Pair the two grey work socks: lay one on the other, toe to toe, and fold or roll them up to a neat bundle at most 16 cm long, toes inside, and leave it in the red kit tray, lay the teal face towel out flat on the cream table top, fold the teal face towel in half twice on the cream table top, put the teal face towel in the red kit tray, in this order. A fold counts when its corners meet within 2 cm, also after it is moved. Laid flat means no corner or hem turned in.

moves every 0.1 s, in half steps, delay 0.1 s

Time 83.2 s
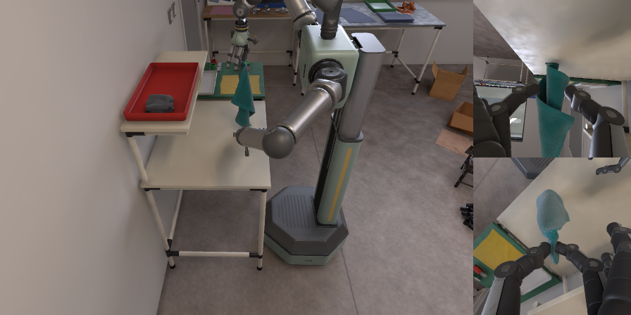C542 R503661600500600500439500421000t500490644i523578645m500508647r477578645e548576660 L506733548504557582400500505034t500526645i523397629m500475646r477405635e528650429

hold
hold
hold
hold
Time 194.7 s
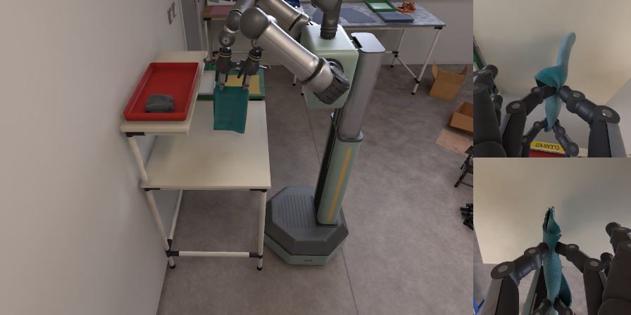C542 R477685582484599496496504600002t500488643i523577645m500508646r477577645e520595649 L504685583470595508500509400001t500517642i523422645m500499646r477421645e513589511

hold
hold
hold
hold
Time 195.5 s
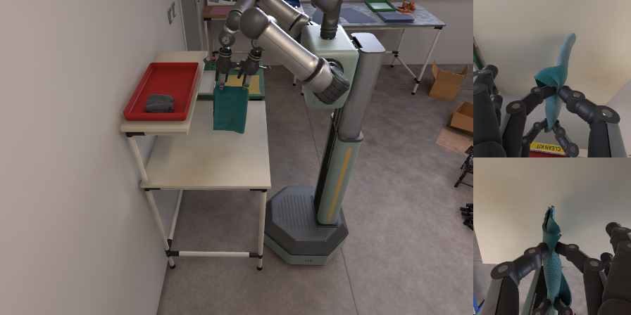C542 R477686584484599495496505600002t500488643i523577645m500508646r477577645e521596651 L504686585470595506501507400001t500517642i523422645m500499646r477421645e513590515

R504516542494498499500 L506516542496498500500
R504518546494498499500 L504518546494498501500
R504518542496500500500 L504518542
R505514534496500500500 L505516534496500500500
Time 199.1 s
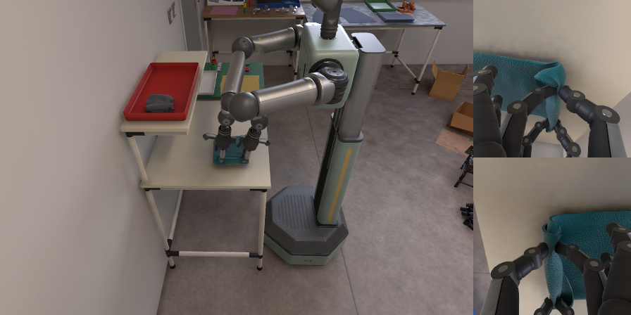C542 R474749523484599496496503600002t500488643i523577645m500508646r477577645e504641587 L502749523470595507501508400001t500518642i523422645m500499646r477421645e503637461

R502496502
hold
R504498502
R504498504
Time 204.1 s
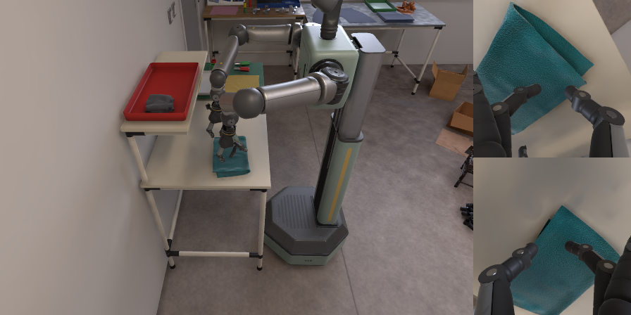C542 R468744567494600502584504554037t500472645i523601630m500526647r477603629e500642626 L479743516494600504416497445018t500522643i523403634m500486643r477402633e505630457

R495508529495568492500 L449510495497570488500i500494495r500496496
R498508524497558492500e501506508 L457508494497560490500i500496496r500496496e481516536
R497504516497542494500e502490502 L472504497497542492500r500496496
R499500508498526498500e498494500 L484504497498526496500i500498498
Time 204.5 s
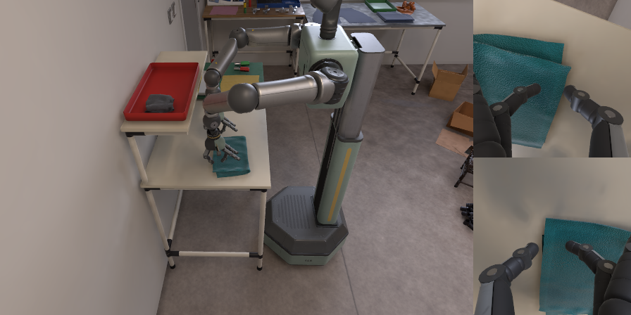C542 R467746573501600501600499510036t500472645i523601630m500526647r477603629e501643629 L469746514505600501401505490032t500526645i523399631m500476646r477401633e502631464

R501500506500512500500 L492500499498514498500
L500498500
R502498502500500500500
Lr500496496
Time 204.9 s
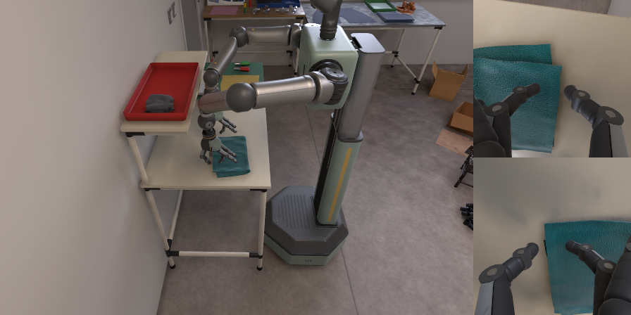C542 R466747574501600500600499501036t500472645i523601630m500526647r477603629e501643629 L467746514507600500400507499032t500526645i523398629m500476646r477402633e501631466

R502498500
hold
hold
R502498500 Lr500496496
hold
Lr500494494
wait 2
R504504500 L502504502r500496496
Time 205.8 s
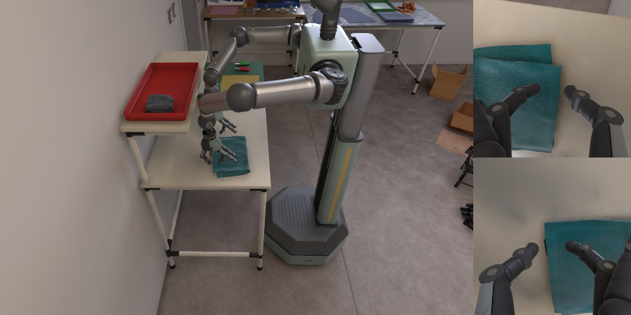C542 R466746573501600500600499501036t500472645i523601630m500526647r477603629e501643629 L467746514506600500400506499032t500526645i523398629m500476646r477401632e501631466

R504512502 L502510502
R502522504 L502520500
R500528504 L502530500500500498500
R502532504 L502534500
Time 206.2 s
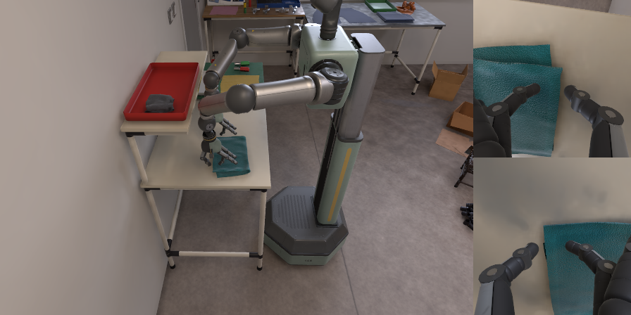C542 R466751574502600500600498502036t500472645i523601630m500526647r477603629e501646629 L467751514507600500400507499032t500526645i523398629m500476646r477402633e500635467

R502532504 L502532502500500498500r500496496
R502524504 L502524502500500498500
R502514502t500502500m500498500 L502514500t500498500m500501500
R504506502t500505500m500495500 L504506500t500495500m500505500
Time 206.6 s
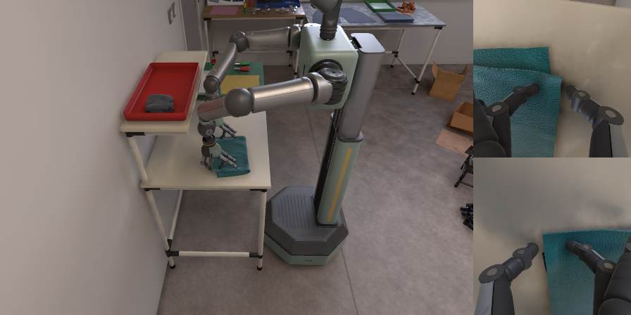C542 R466757574502600500600498501036t500472645i523601630m500526647r477603629e501649628 L467756514509600500400509499032t500526645i523398629m500476646r477402633e499638469

R506502501m500495500 L506502499
R506502501500500498500t500505500m500495500 L508502499500500502500t500495500
R506502501t500505500m500495500 L506502499t500495500m500504500
R506502501t500505500m500495500 L506502499t500495500m500504500
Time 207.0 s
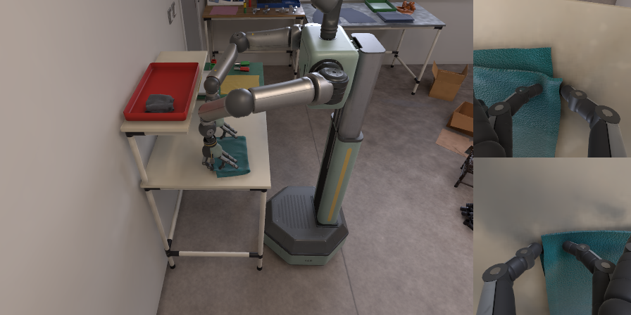C542 R468757574503600500600497502025t500478645i523601630m500521646r477603629e501650628 L468756514508600500400508499023t500520645i523398629m500480646r477402633e500638468

R506500501t500505500 L506502499t500495500
R506500501500500500500t500505500m500496500 L506502499500500502500t500495500m500504501
R506500501t500505500m500496500 L506502499t500495500
R506502501t500505500m500496500 L506502499t500495500m500503501
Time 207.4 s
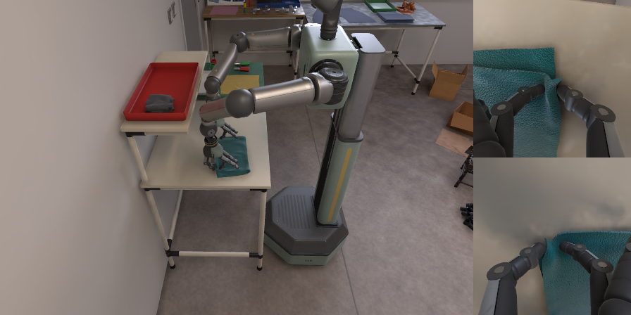C542 R469757574503600500600497502016t500483645i523601630m500516646r477603629e501650628 L469756514508600500400508499014t500515645i523398629m500484646r477402633e500638468

R506500501500500498500t500505500m500496501 L508502499498500504500t500495500m500504501
R508500501t500505500 Lt500495500m500504501
Rt500505500m500496501 L506502499t500495500m500504501
R506502501t500505500m500496500 L508504499t500495500m500499500
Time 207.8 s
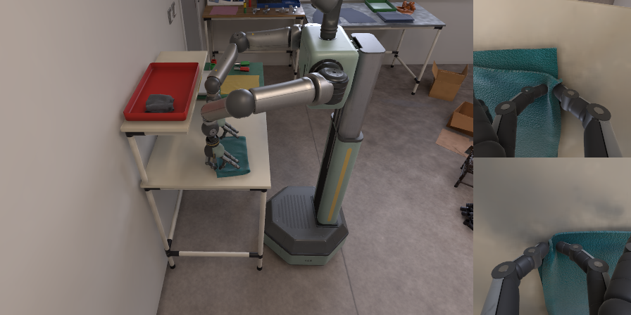C542 R470757574504600500600496502006t500488645i523601630m500512646r477603629e501650629 L470756514506600500400506499005t500510645i523398629m500488646r477402633e500638467

R506500501t500505500m500496500 L508504499500500502500t500495500
Rt500505500m500495500 Lt500494499
R504502502t500506499 Lt500493499
Rt500506497i500501499m500494497 Lt500495498m500504499r500496496
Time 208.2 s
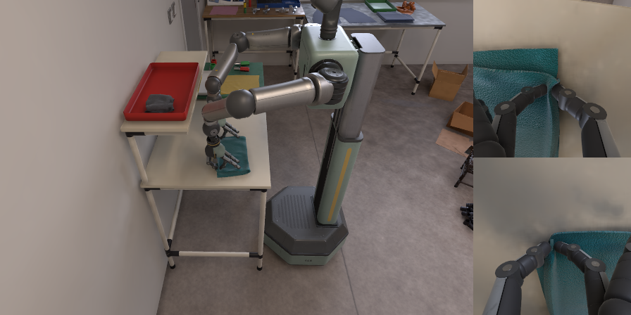C542 R470757574504600500600496502003t500490646i523601630m500510647r477603629e501650629 L470756514505600500400505499003t500507646i523398629m500486646r477402633e500638466

Rt500516492i500499501m500479489r500495504 Lt500487493i500504504m500519493r500498498
R504502502t500524486i500496504m500467480r500494505 L504502500t500479487i500506505m500531484r500501501
R506494501t500527484i500493506m500463476r500494505 L506496499t500476485i500506505m500535480r500504503
R508484501t500526485i500492506m500464477r500494505 L508486499i500506505m500534480r500505504
R512470501r500494505 L514472499i500506505r500505504
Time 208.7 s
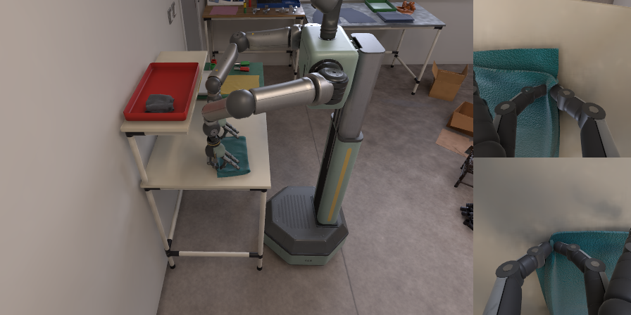C542 R471756574504600500600496502001t500491645i523596635m500509646r477597634e501649630 L471756514505600500400505499000t500506645i523403634m500488645r477405636e501637466

R516462501i500494504r500493505 L516462501i500507505r500505504
R514466501i500494504r500493504 L514464501
R510476501i500493504r500494504 L510476501e502482498
Rr500493504 L506488501i500504502
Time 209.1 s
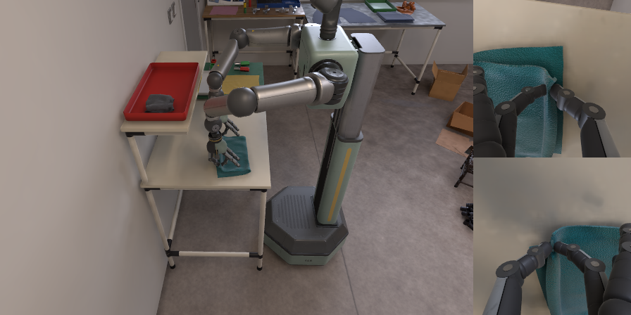C542 R473749574504600500600496502001t500491645i523589640m500509646r477589640e502645632 L474749514505600500400505499000t500505645i523410639m500488645r477411640e502633463

R502496502i500496502r500493504 Li500505503
Ri500496502r500496502 Li500505503
Ri500496502r500497502 L502498500i500505503
Ri500496502r500497501
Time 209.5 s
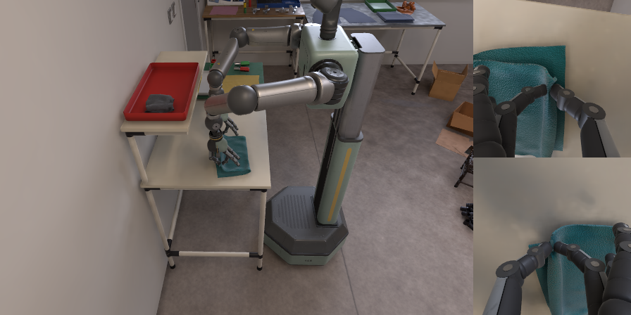C542 R473749574504600500600496502001t500491645i523583643m500509646r477583643e502645632 L474748514505600500400505499000t500505645i523415642m500488645r477412641e502632463

Ri500497501 Li500502501
Ri500497501r500499500
Rr500498501 L502498500
Li500501500
hold
Ri500499500 Li500501500
Li500503501
R506496501 L506496499
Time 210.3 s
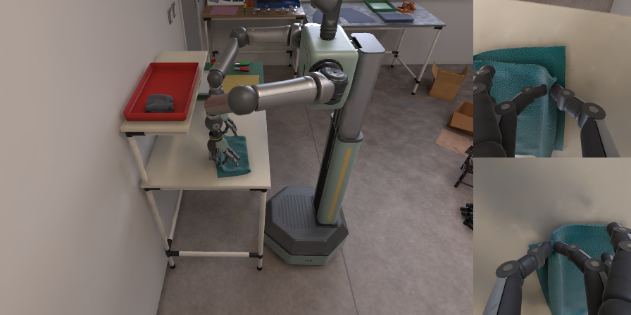C542 R473748574504600500600496502001t500491645i523577645m500509646r477578645e502645632 L474748514505600500400505499000t500505645i523420644m500488645r477412641e502632463

R512490501500498500500 L516490501500498502500
R522480500500496502500 L532480499500496502500
R534470499500494504500 L548470498500492504500
R544460498500492504500e501466514 L562462498498492504500
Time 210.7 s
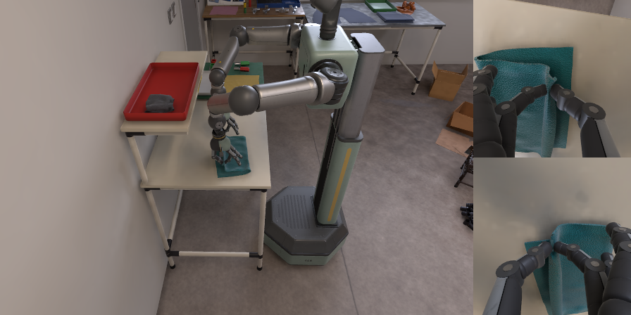C542 R478745574503600500600497504001t500491645i523577645m500509646r477578645e502643635 L480744514504600500400504496000t500505645i523422645m500488645r477412641e504630459

R548456498500492504500e503446506 L570460498498492504500
R552458499500492502500e503454512 L572458497500492504500
R560458499500494502500e505470512 L576460497500492502500
R568460498500496502500e505466512 L578460497
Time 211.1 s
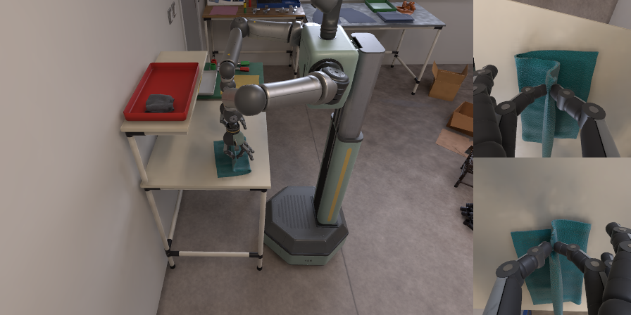C542 R489735573500600500600500510001t500491645i523577645m500509646r477578645e503633638 L495736513500600500401500490000t500506645i523422645m500488645r477412641e509625452

R578464497e506452499 L584464494500498496500
R584466498 L584466494499500494500
R584476498 L584476494499500490500
R576488501 L576488497499500486500e502494500
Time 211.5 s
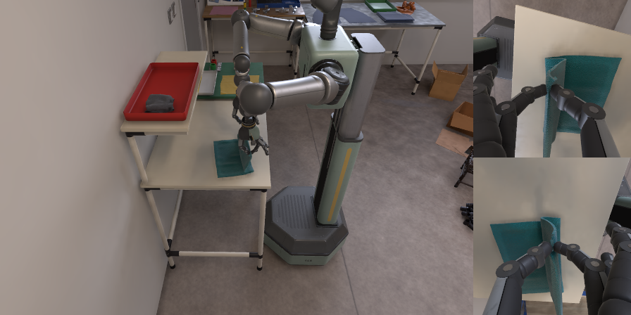C542 R506729572499600500599501511001t500491645i523577645m500509646r477578645e504626638 L513729512504600500401504489000t500505645i523422645m500488645r477412641e512622448

R568504502 L568504500498500482500
R555512503 L553510503498500482500
R537512505 L536510503499500486500
R516504503 L516504501
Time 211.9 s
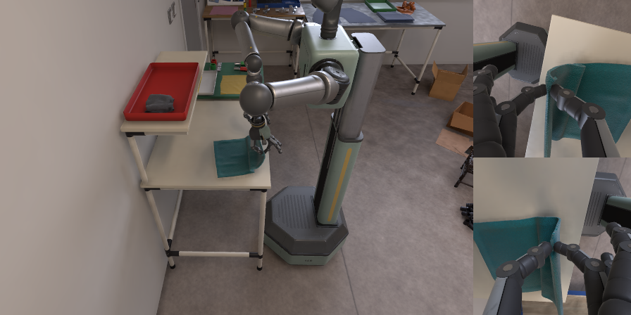C542 R517730572500600500599500511000t500491645i523577645m500509646r477578645e503628636 L524731512516599499402516489000t500505645i523422645m500488645r477412641e511624449

R496496500 L496498498500500502500
R472492497 L474492496499500510500
R451490494 L453490494500500518500
R435496494 L435496494502500520500
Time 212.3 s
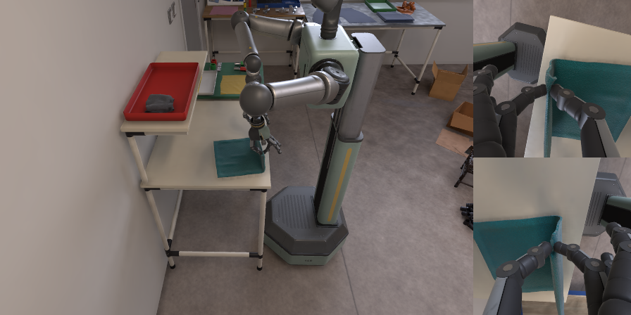C542 R512729571500600500599500511000t500491645i523577645m500509646r477578645e503627636 L519730511509600499401509489000t500505645i523422645m500488645r477412641e512623448

R425510493 L427510493502500518500e504500498
R423528493 L425528493501500512500
R425542493e492522483 L425540493
R431548492e492526475 L431548494
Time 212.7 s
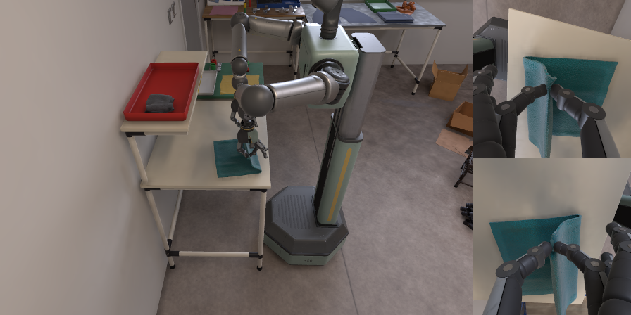C542 R495735570500600500599500511000t500491645i523577645m500509646r477578645e502630634 L502735509501600500401501489000t500505645i523422645m500488645r477412641e512625448

R441548493e492530477 L441550495e487544507
R453546496e494538482 L451546496e488550505
R461542495e495540486 L461540495e489538511
R472532497 L472532499e491526511
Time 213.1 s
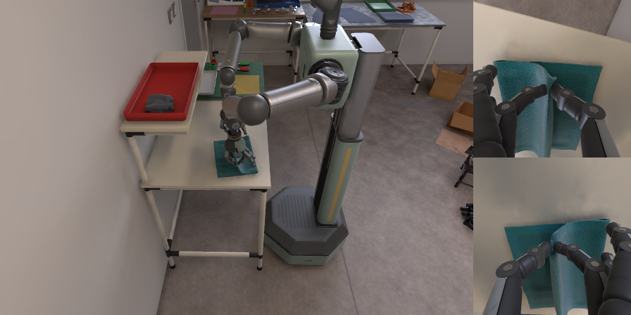C542 R483745568500600500599500511000t500491645i523577645m500509646r477578645e501638630 L490746508501600500401501489000t500505645i523422645m500488645r477412641e509634449

R480522500 L482522500e493514509
R490512501 L490510501e495510509
hold
R502498500 L502500500
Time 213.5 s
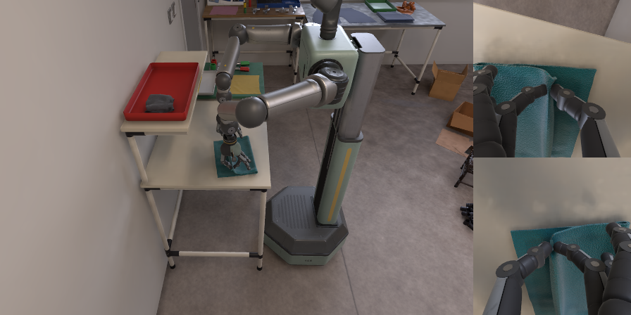C542 R480749568500600500599500511000t500491645i523577645m500509646r477578645e501640628 L487749508501600500401501489000t500505645i523422645m500488645r477412641e508636450

hold
hold
R496500500 L498498502
R490500501 L492498501
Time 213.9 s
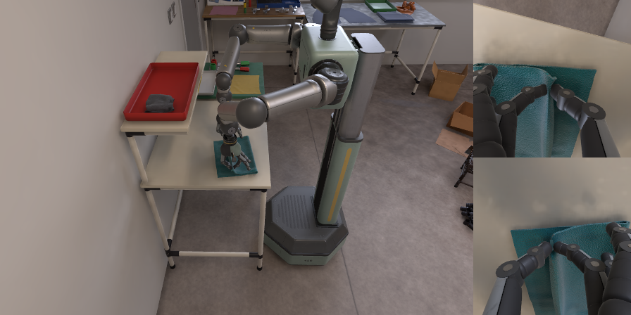C542 R480749568500600500599500511000t500491645i523577645m500509646r477578645e501640628 L487749508500600500401500489000t500505645i523422645m500488645r477412641e508636450

R482500500 L484500499
R474500498 L478500500
R470502497 L476500498
R470502497 L478500498
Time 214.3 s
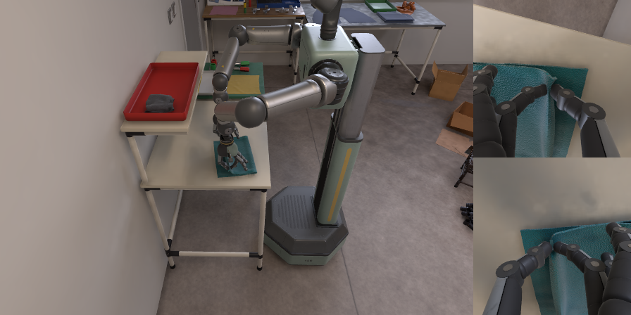C542 R474749567500600500599500511000t500491645i523577645m500509646r477578645e500641625 L482749507501600500401501489000t500505645i523422645m500488645r477412641e508636451

R478500498 L484500499
R488498499 L490500501
hold
R500498502
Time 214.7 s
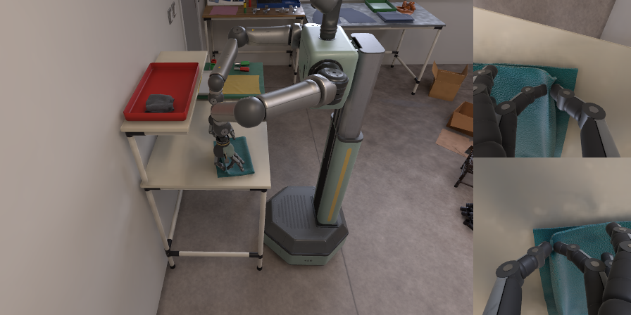C542 R470749567500600500599500511000t500491645i523577645m500509646r477578645e500641623 L480750507501600500401501489000t500505645i523422645m500488645r477412641e507636452

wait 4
R502500504
hold
hold
hold
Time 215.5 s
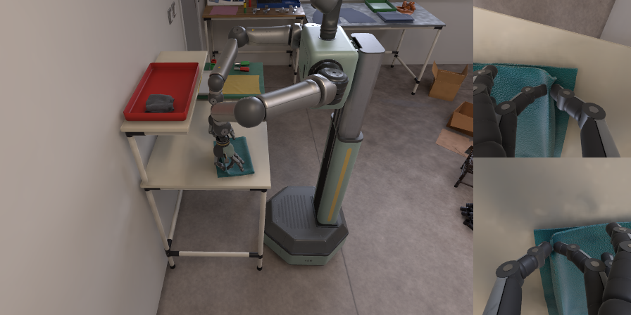C542 R470750567500600500599500511000t500491645i523577645m500509646r477578645e500641624 L480750507500600500401500489000t500505645i523422645m500488645r477412641e507636452

R494498499 L494498499
R488498495i500501500 L489498495t500477486m500533481
R488500495t500515491i500507497m500476486r500506497 L490500497t500488492i500494497m500523489r500496497
R494502499t500494498i500516491m500500497r500517490 L494502499t500509498i500484491m500501498r500493495
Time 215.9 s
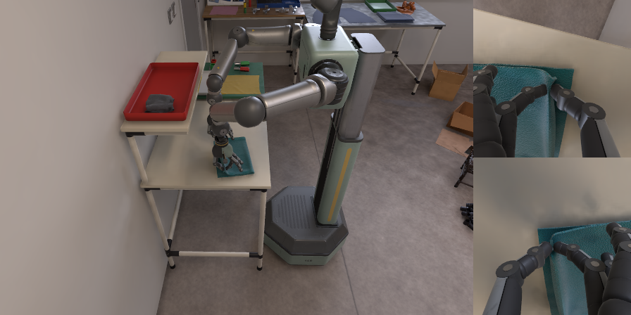C542 R468750566500600500599500511001t500491645i523579644m500509646r477579645e500642622 L477750506500600500401500489000t500506645i523421644m500488645r477412641e507636452

R496504500t500479499i500519489m500519500r500518489 L496504500t500524500i500482489m500484501r500487490
R496504502498500502500t500477500i500516489m500522501 L496504500498500502500t500525500m500480502r500487490
R488504501499500508500t500480501i500511492m500521502r500512491 L490502501499500508500t500521501i500489491m500481502
R482500500497500514500t500490500i500505495m500509500 L482500500499500514500t500510500i500492494m500492501r500493494
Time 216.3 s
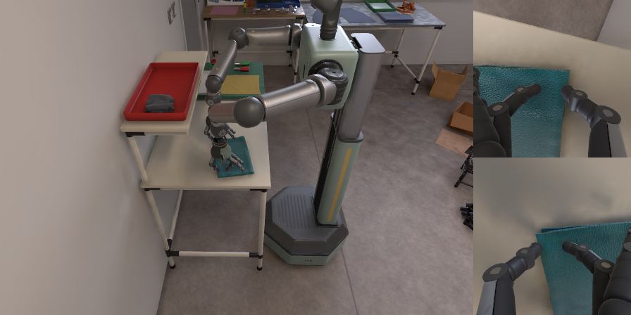C542 R466751566497600500599503511039t500471645i523598633m500528646r477597634e500642622 L475751506498600500401498489039t500528645i523403634m500472646r477401632e507637453

R480490498498500518500t500497500i500504496m500502500 L480490498498500518500r500497497
R482478500498500518500i500504496 L482478500498500520500
R490466501497500516500i500502498 L490466501497500516500
R498460500499500510500 L498460500499500510500e505478493
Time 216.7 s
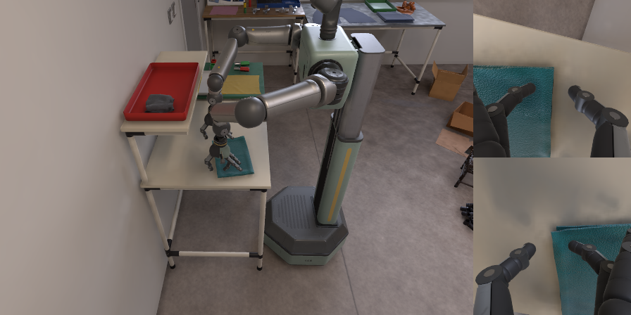C542 R462747566485599498598515511044t500468645i523599633m500530646r477602629e500640625 L471747505485599498402485489045t500532645i523397629m500470647r477398630e508635451

R502466502 L502466502e502478500
R506478501500500502500i500502498 L504476502500500502500
R504488502 L504488502
hold
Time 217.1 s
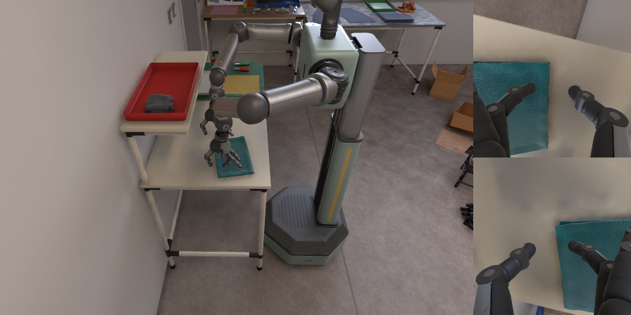C542 R462742565482598498598518511044t500468645i523597634m500530646r477602629e500636626 L471742505483598498402483489045t500532645i523397629m500470647r477398629e509631450

Ri500502498
hold
Ri500503497
Le493482515
Ri500505496 Le489460529
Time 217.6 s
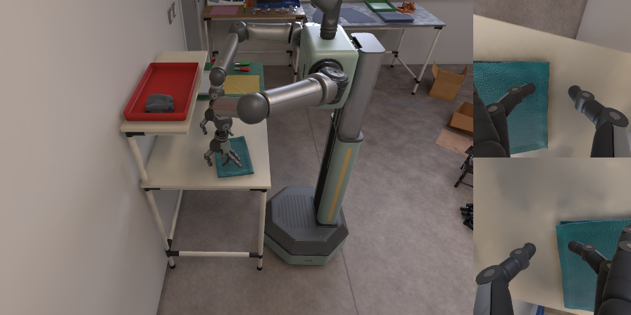C542 R462742565483598498598518511044t500468645i523595636m500530646r477602629e500636626 L471742505483599498402483489045t500532645i523397629m500470647r477398629e509630451

L502498502e489454533
Le489456535
Ri500504497 Le490458539
R502498502500498500500t500499500i500504496m500502500 L504498500t500501500m500499500e492460539
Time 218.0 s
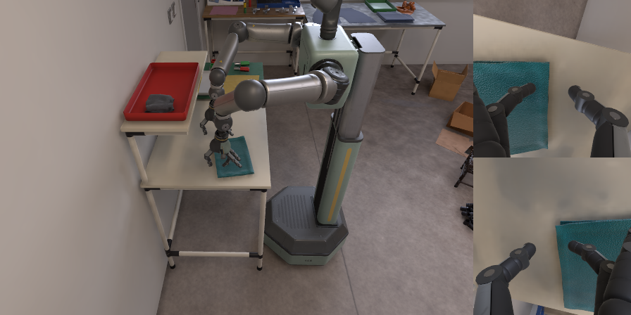C542 R462742566483598498598517511044t500468645i523599632m500530646r477602629e500636626 L471742505483598498402483489045t500532645i523397629m500470647r477398629e507619458

R504498498500490500500t500495500m500505500 L510496501500494500500t500505500m500496500e496474522
R507498491502480500500t500492500m500508500 L516494503502484500500t500508500m500492500e500490504
R512498481506462501500t500490500m500510500 L528496503506470501500t500510500m500490500
R515498468510444501500 L541496506510456503500
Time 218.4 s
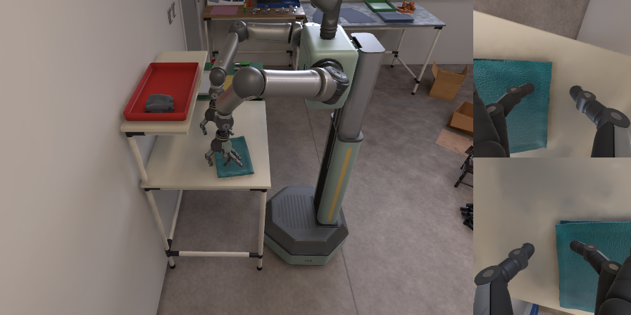C542 R463742564483599498596517522054t500463645i523602629m500535646r477602629e500635624 L474742506483599498403483481054t500536645i523397629m500465647r477398629e507616459

R518496460512428501500e498480452 L553494507512444503500
R522496458514416501500e499474450 L561492508512436501500
R524496456514412501500e503472444 L565492510514434501500
R522496456514412501500e505476443 L565492512514432503500
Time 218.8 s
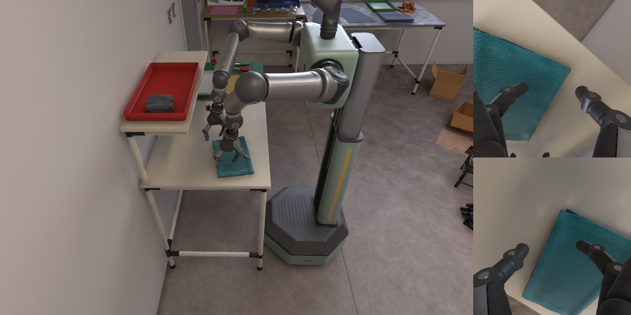C542 R466741555484599498569513572065t500458645i523603629m500541646r477603629e500629613 L485741507482598500421485441065t500542645i523397629m500459647r477398629e509618454

R522496456514414501500 L563492512514432503500
R522496456514414501500 L562492516514434503500e495506507
R520500458512426501500 L551498529512438503500
R515502463508444501500e506502457 L536504547511442505500
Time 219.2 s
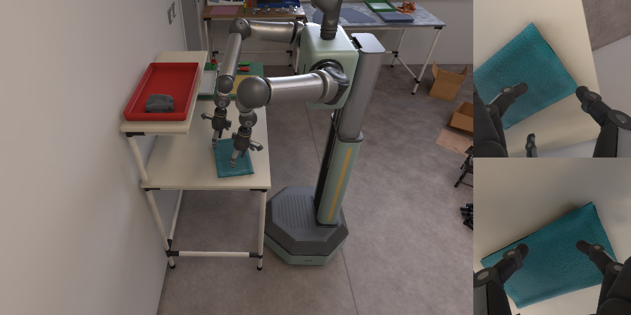C542 R471741545484599498512504599066t500458645i523603629m500541646r477603629e502625601 L498739510480598501459492409066t500542645i523397629m500459647r477398629e508620455

R511508469504466500500e501522472 L520512566509450507500
R508510473502484500500e500526478 L504516586507456509500
R506510475500494500500e500526480 L496516591507462509500
R506510477e500528482 L496516585505468510500
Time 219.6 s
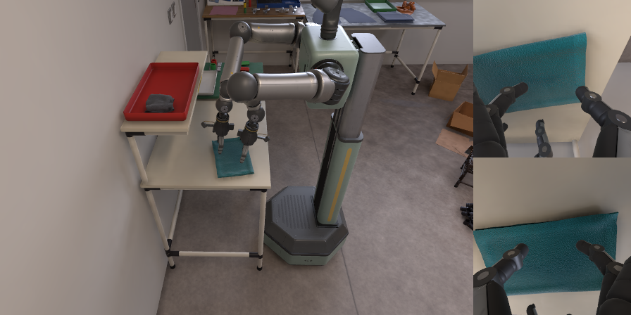C542 R472743538485599498489500599066t500458645i523603629m500541646r477603629e502629596 L501742526474597499495497400066t500542645i523397629m500459647r477398629e498625478

R507508483e499524492 L498512562503476508500
R505502489e499518494 L500508540502484504500
R502500496e500512496 L502502520502492502500
Re500506498 L503500506
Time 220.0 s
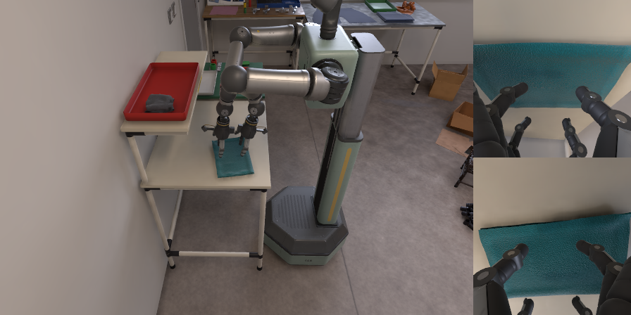C542 R473745535485599498489500599066t500458645i523603629m500541646r477603629e502632595 L500745537470595496511500401066t500542645i523397629m500459647r477398629e496628491

hold
hold
R502504502500498500500 L502504502e500500504
R502512500 L502512502500498500500e499498512
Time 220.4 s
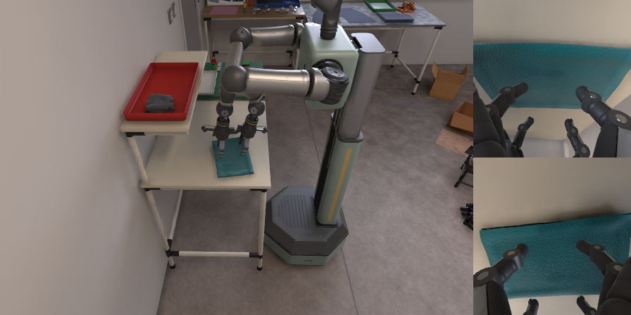C542 R473745535485599498489500599066t500458645i523603629m500541646r477603629e502633595 L500745538470595497511500401066t500542645i523397629m500459647r477398629e496628491

R502522498500496500500 L500522500500496500500e498504520
R502530498500496502500e498536498 L500530500500496502500e497526506
R502536498500494502500e498550504 L500536502500496500500e495550492
R500534498500494500500e500542500 L500534500500494500500e497548488
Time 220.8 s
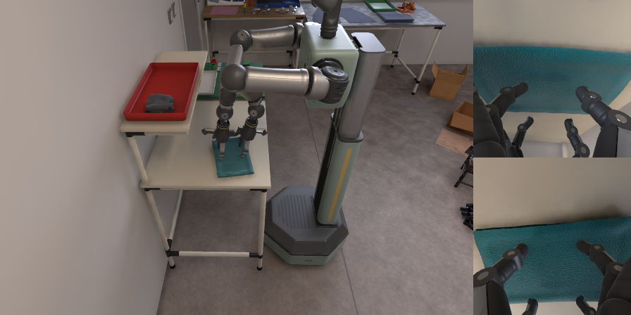C542 R473751534485599498486500599066t500458645i523603629m500541646r477603629e502640594 L500751538470595496514500401066t500542645i523397629m500459647r477398629e495633493

R500522498e500528498 L500524500e497534490
R504514498t500502500m500498500e500524500 L502516500500498500500t500498500m500502500e499528486
R504506500t500505500m500495500e500518502 L502506502502500500500t500495500m500505500e500522478
Re501514506 L502500502502500502500e502522478
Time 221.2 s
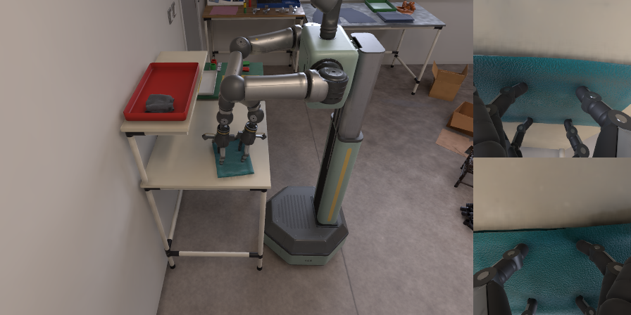C542 R473755533485599498484500599065t500458645i523603629m500541646r477603629e502644594 L499756537470595495516500401065t500542645i523397629m500459647r477398629e495639491

Rt500505500m500495500 L504502500504500502500t500495500m500505500e502520474
R500500502502498500500t500505500m500495500e500514500 Lt500495500m500505500e504518476
Rt500505500m500495500 L502500500504502500500t500495500m500505500
Rt500505500m500495500 L502502502504502500500t500495500m500505500
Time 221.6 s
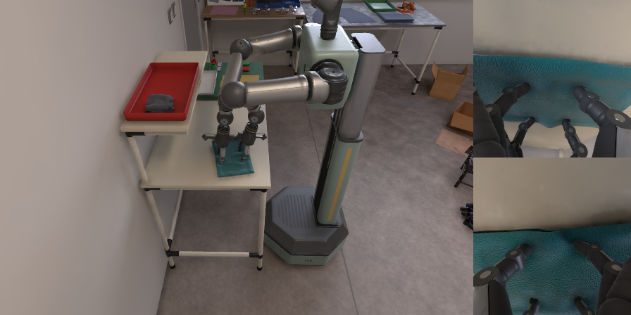C542 R473755533485599498483499599055t500463645i523603629m500536646r477603629e502646595 L500756537470595497516503401057t500538645i523397629m500464647r477398629e495642486

Rt500505500m500495500 L502502502504502502500t500495500m500505500
R504500502502502502500t500505500m500495500 L502502502504502502500m500505500
Rt500505500m500495500 L502502502506502499500t500495500m500505500
R502500500t500505500m500495500 Lm500505500
